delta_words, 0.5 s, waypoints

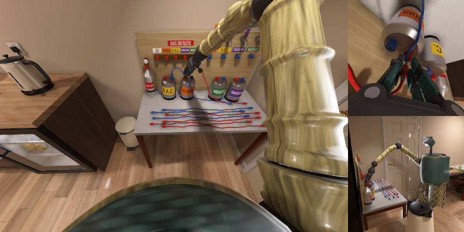R 107 439 907, -29 82 50, -86 0 -51, 19. Base. Camera 686, 0 72 69, 100 0 0

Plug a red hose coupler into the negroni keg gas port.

R left 1 down 19 tipleft 1 close 19 B500500500
